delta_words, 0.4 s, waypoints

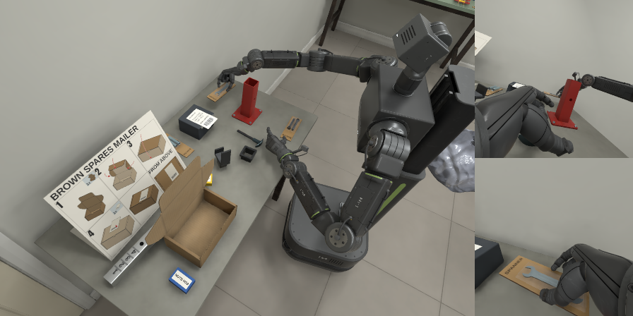R -2 890 1121, -31 84 -45, -83 0 56, 23, tips 12 15 104, 14 63 105, 5 38 53, -9 36 47, -19 36 43. L 228 879 826, 17 32 93, 89 35 -28, 44, tips 13 -1 105, 13 -79 105, 5 -37 62, -8 -34 56, -18 -33 50. Base. Camera 975, 6 79 61, 100 -7 0

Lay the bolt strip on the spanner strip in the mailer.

R right 0 tipaway 0 close 15t501516497i501485497m500500500r500500500l500500501 L right 30 down 5 away 76 tipnear 17 cw 7 tipright 3 open 2t500501500i500500500m500500500r500500499l501500500 B500500500
